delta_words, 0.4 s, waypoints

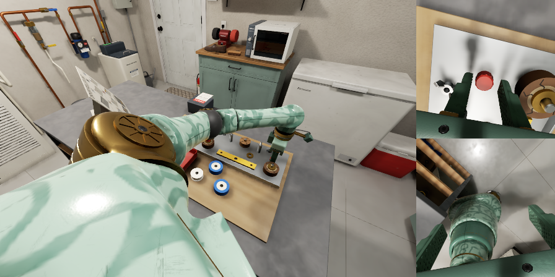R 368 412 -94, 0 100 0, 44 0 -90, 110. L 278 532 465, 0 100 0, -51 0 -86, 35. Base. Head 64 42. Camera 575, 0 68 74, 100 0 0

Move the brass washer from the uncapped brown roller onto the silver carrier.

R right 0 L left 24 up 52 near 47 tipaway 0 open 5 B500500500
